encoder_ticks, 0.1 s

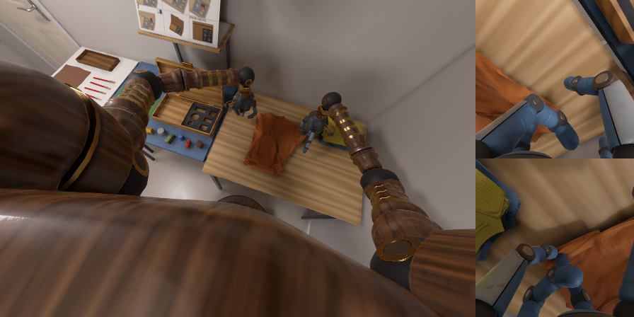R joints 40 45 -78 74 45 -89 -60, 717 -240 45, -4 -1 -100, 0 100 -1, 0, tips 0 -7 177, 140 0 161, 0 12 179, 26 0 113. L joints 41 65 -102 90 64 -79 -36, 682 175 109, 0 0 -100, -1 100 0, 50, tips 0 35 179, -26 0 114, 0 -35 179, -140 0 160. Torso joints 493. Base. Head 18 69. Camera 92 18 931, 34 11 -93, 31 -95 0
2503,2562,1165,2887,2557,1033,1363,0,0,-7,177,140,0,161,0,12,179,26,0,113,2518,2787,883,3067,2779,1153,1638,50,0,35,179,-26,0,114,0,-35,179,-140,0,160,493,0,0,2048,2256,2829

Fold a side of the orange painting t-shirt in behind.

2505,2561,1165,2890,2555,1034,1364,0,0,-4,175,140,0,161,0,6,176,26,0,114,2518,2787,883,3067,2779,1153,1638,50,0,35,178,-26,0,114,0,-34,179,-140,0,160,493,0,0,2048,2256,2829
